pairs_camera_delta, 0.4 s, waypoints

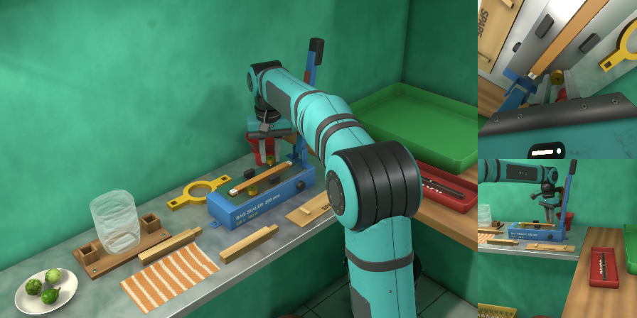R 84 -5 1360, 7 84 53, -100 10 -2, 25. Camera 1656, -7 -84 -53

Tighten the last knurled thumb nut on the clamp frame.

position x=+0 y=+0 z=-1 rotation rx=-1.8 ry=-20.3 rz=-12.9 grip=+15
